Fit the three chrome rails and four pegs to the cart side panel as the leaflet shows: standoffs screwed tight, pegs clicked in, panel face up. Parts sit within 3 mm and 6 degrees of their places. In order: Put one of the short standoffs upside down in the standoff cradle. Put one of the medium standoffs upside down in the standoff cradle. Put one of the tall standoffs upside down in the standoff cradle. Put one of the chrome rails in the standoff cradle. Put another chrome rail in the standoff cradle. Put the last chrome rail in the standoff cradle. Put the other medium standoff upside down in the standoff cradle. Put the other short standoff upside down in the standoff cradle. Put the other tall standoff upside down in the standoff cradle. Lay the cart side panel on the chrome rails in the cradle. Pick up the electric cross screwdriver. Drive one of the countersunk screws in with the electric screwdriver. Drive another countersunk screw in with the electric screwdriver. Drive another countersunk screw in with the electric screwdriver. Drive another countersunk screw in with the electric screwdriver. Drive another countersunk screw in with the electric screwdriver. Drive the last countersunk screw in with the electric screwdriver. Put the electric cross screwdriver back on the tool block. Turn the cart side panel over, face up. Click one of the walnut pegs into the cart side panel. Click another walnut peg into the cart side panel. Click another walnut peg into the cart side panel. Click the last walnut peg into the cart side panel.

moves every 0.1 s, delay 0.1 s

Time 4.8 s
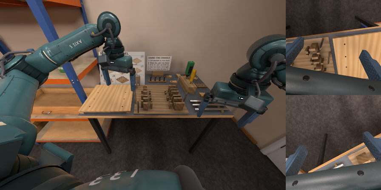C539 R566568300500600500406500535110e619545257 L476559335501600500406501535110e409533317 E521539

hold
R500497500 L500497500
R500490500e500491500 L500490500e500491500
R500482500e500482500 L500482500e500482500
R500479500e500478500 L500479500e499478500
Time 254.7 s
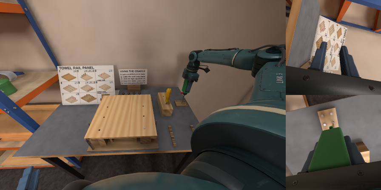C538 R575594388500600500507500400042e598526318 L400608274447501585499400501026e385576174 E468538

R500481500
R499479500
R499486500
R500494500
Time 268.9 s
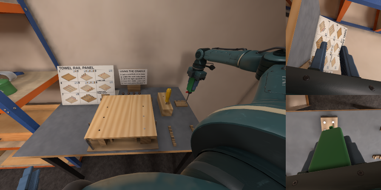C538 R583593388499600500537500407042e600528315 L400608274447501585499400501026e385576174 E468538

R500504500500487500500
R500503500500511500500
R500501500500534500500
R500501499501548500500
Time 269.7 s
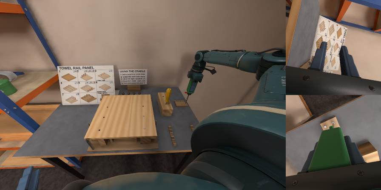C538 R583595388499600501467500406042e601529315 L400608274447501585499400501026e385576175 E468538

R500503499500481500500
R500503499499463501500
R501502500499462501500
R501501500499475500500
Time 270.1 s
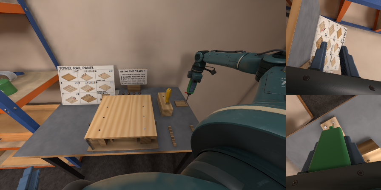C538 R583595388499600500491500400042e601529316 L400608274447501585499400501026e385576175 E468538

R500498500500489500500
R500493499
R500488500
R499482500500500500500
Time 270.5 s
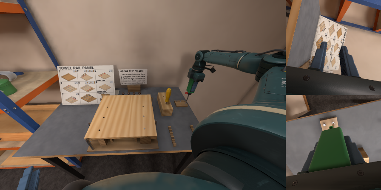C538 R583593388499600500506500400042e601529315 L400608274447501585499400501026e385576174 E468538

R499480500
R500486500
R500494500
hold
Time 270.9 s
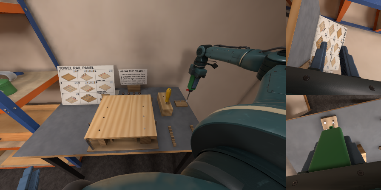C538 R583587388499600500506500400042e601527315 L400608274447501585499400501026e385576174 E468538

hold
R494488496
R485478490
R472472481
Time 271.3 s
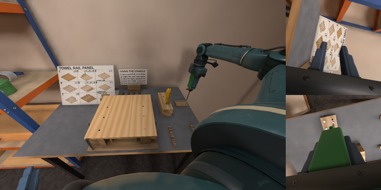C538 R580583386499600500506500400042e602527313 L400608274447501585499400501026e385576174 E468538

R462472474
R457471470
R455472468
R453473469
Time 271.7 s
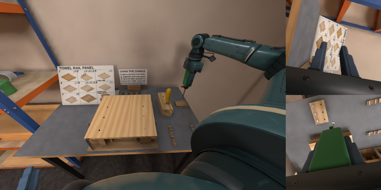C538 R563571374499600500506500400042e604525311 L400608274447501585499400501026e385576174 E468538

R451476470
R449479470
R447483471
R445488474500500501500
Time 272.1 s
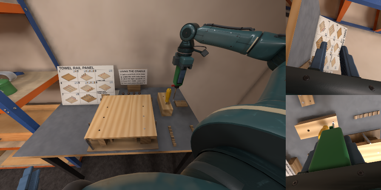C538 R542563361499600500506500400042e599515312 L400608274447501585499400501026e385576174 E468538

R443493476
R442497480
R441499486
R441500498e453480518
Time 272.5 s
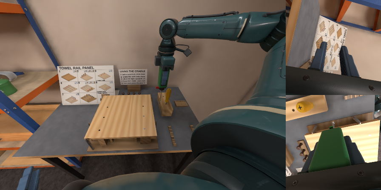C538 R518561353499600500507500400042e584503317 L400608274447501585499400501026e385576174 E468538

R445501509e451487518
R459506513
R474510512
R488507507
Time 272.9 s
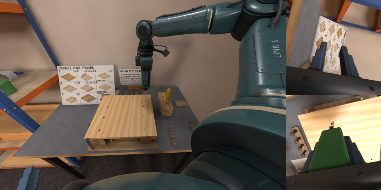C538 R501563357498600500507500400042e568499323 L400608274447502585499400501026e385576174 E468538

hold
hold
hold
R500503501
R499506501
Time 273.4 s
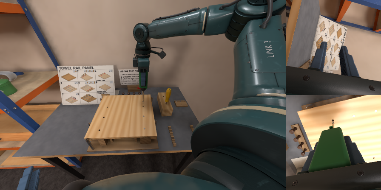C538 R500564357498600500507500400042e567500323 L400608274447501585499400501026e385576174 E468538

R500506501
R500505500
R500506499
R500508499
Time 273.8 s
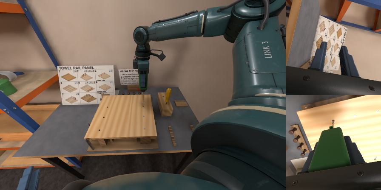C538 R499567358498600500507500400042e566501324 L400608274447501585499400501026e385576174 E468538

R500509500
R500509500
R500507500
R500505500
